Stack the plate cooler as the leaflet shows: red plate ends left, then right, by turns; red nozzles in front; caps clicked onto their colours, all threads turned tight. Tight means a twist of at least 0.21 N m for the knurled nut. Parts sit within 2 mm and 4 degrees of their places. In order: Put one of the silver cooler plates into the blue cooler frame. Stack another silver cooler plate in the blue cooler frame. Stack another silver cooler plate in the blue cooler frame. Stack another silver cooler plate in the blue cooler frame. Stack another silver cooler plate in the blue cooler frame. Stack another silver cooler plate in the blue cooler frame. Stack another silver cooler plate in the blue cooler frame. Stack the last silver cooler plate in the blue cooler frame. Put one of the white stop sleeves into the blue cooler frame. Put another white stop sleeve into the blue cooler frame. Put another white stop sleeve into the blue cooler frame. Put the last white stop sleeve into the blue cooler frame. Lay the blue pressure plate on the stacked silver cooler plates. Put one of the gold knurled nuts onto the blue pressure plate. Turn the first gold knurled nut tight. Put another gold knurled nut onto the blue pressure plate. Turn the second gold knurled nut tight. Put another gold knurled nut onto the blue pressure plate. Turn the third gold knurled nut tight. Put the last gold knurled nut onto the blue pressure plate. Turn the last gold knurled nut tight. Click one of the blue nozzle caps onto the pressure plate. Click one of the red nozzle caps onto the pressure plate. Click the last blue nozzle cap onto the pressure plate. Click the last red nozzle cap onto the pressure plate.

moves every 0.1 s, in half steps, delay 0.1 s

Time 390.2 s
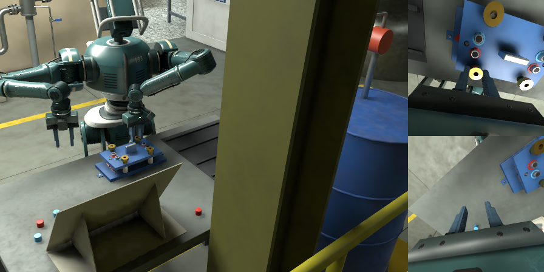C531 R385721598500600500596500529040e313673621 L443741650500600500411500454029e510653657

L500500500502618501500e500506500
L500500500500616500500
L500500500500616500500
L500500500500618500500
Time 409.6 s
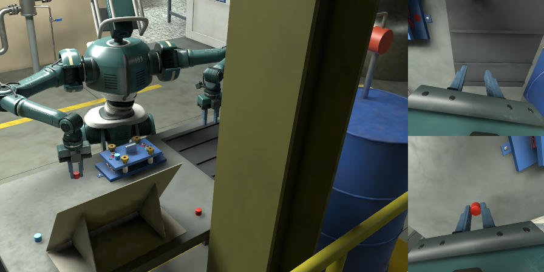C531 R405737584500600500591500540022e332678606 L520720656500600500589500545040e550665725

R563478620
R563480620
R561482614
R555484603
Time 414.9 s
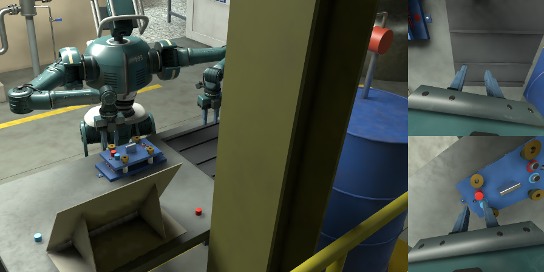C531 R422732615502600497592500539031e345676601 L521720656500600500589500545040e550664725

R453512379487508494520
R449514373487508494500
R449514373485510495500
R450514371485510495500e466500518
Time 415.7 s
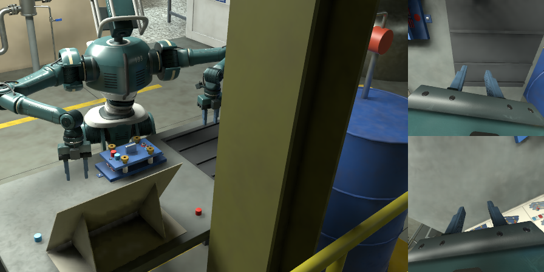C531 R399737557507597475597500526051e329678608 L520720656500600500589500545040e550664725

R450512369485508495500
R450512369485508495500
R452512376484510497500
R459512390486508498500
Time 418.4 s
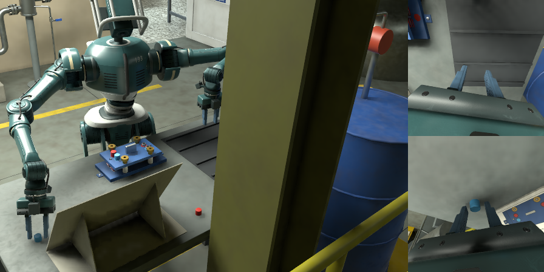C531 R383759513507591458599499516039e345691602 L520720656500600500589500545040e550664725

R500502500
hold
hold
R500500500500500500472
hold
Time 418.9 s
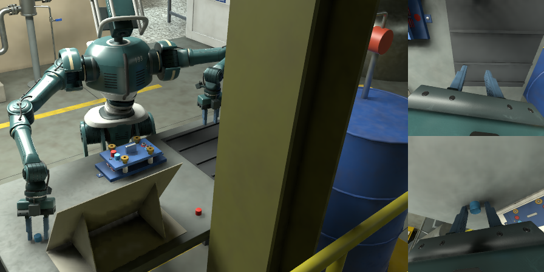C531 R383760514507590458599499516032e345691602 L520720656500600500589500545040e550664725

hold
hold
hold
hold
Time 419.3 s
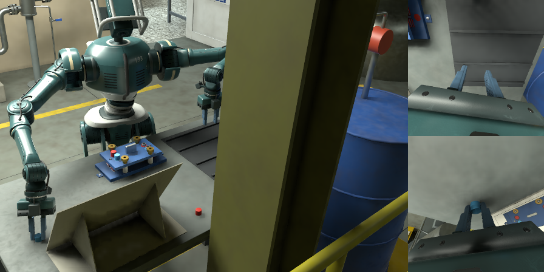C531 R383760514507590458599499516022e345691602 L520720656500600500589500545040e550664725

R500492500
R500476500
R503456503
R507438510
R515440526e471464507
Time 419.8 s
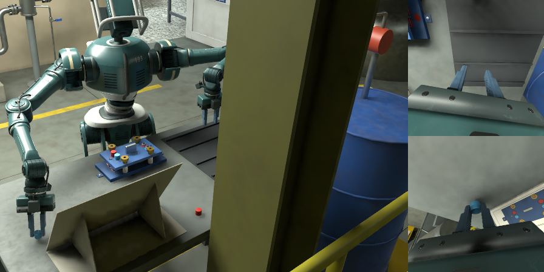C531 R383753514507590458599499516022e342687602 L520720656500600500589500545040e550664725

R528456550502498501500
R546474575502494501500
R558484596500494500500
R565488610500494500500
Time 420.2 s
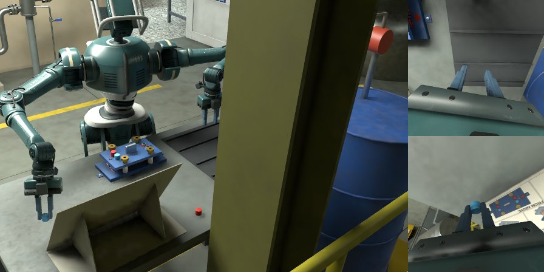C531 R391744527508590458598500518022e334682605 L520720656500600500589500545040e550664725

R570486614502492501500
R573486617502492501500
R573486617500494500500e506490496
R573486617500494500500
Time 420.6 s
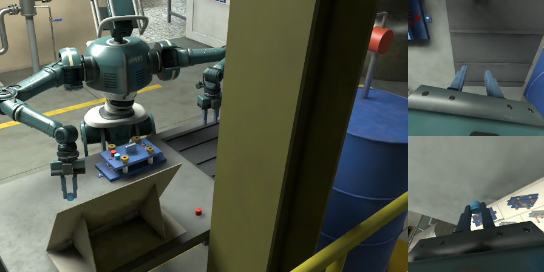C531 R408740555510590458597500524022e332680606 L520720656500600500589500545040e550664725

R573488617502492501500
R573488617502492501500
R573488617502492501500
R574486615503492499500
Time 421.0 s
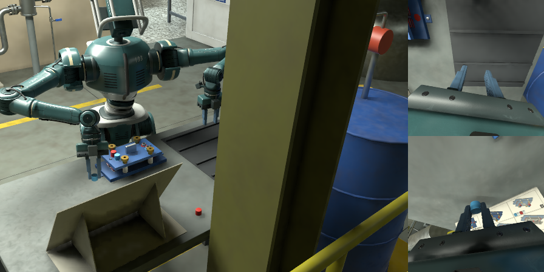C531 R423737581512591459596500529022e341680602 L520720656500600500589500545040e550664725

R574486615501494498500e581496474
R572486615500494500500e596496476
R571486616500492500500e608498482
R571488616502492501500e620502491
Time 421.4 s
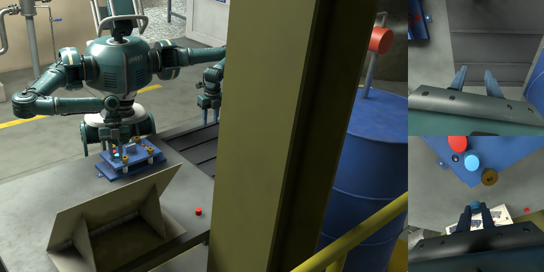C531 R437734604514591460594500534022e361680598 L520720656500600500589500545040e550663725

R572486615502492501500e631500501 Le500504500
R568486609500494500500e630498513
R563488600500494500500e620474520
R550492581e597468523
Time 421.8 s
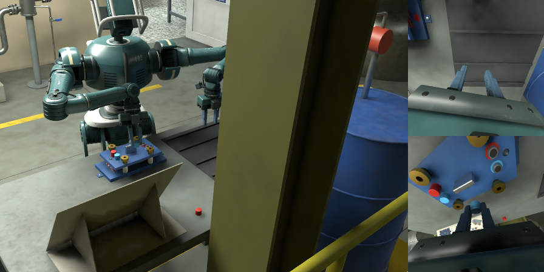C531 R453731631516591461592500539022e390677600 L521720656500600500589500545040e550664725

R532502556502496501500
R519506530
R508512512
R501512503
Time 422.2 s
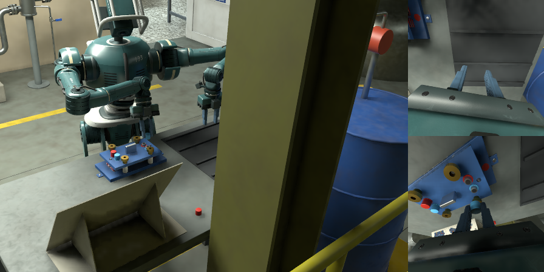C531 R458731639516591462591501540022e399677603 L520720656500600500589500545040e550664725

hold
hold
hold
hold
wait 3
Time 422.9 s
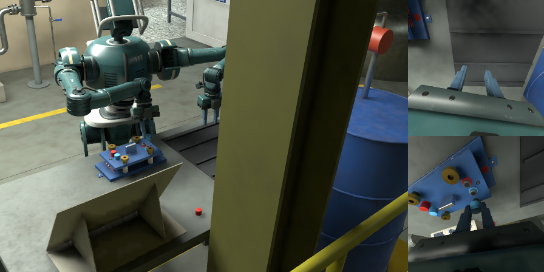C531 R458732639516591462591501541022e399677603 L520720656500600500589500545040e550664725

R500506500
R500514500
R500524500499498497500
R498530499
R497530501
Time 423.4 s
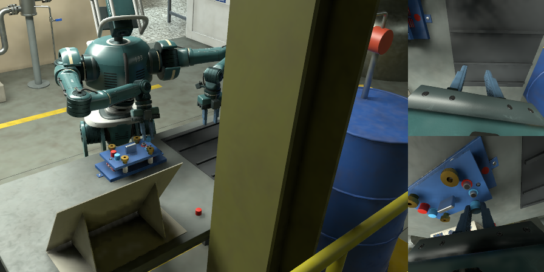C531 R458737639518591461591500541022e398680603 L520720656500600500589500545040e550664725

R498526499
R500520500
R500516500
R500514500
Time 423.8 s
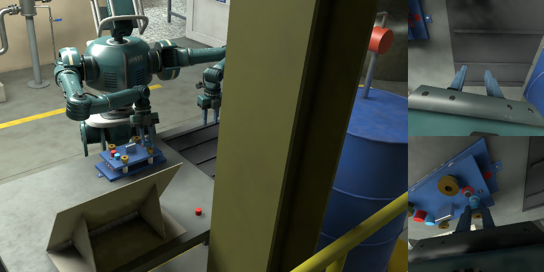C531 R457741639518591462591500541022e398683603 L520720656500600500589500545040e550664725

R500512500
R500512500
R500512500
R500512500
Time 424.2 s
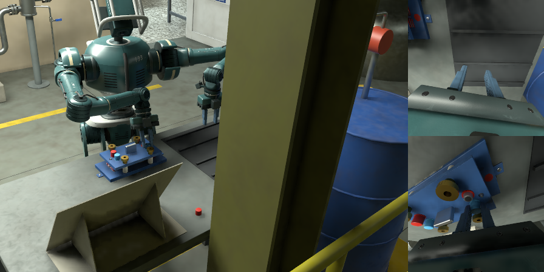C531 R457743639518590461591499541022e398684604 L520720656500600500589500545040e550664725

hold
hold
R501508498
R501504498
R501500498
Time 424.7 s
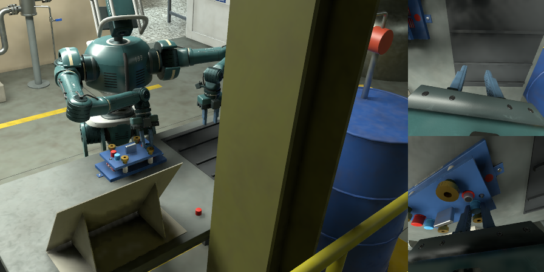C531 R457744639518591461591500541022e398684604 L520720656500600500589500545040e550664725

R501498498
hold
hold
R503496499498500499510 L499502488502490501511
R500494500 L498506475502478501500
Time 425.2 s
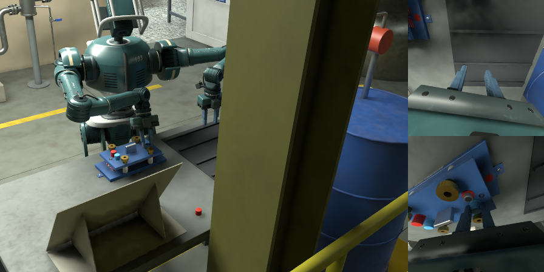C531 R457744639517591462591500541022e399683604 L520720656500600500589500546040e550663724

R500484500 L495512452505460502500
R498468499 L490516432507442505500
R495444498502500501500 L488520414508428508500
R487430494 L486522402507420510500e480486406
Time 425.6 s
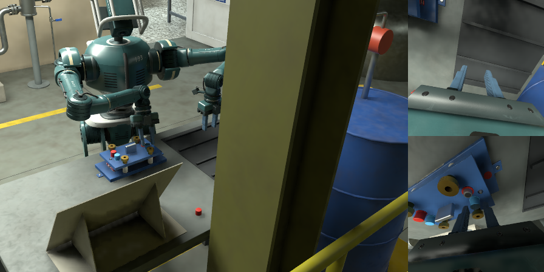C531 R457736639517591461591500541032e398680603 L519723641495600505561500579051e548661708

R469442482505500502500 L487522396504416511500e476492411
R442462468509500504500 L488522394501414512500e474502419
R416478452513500506500 L486522393499414513500
R395488441516500507500 L487522391499414513500
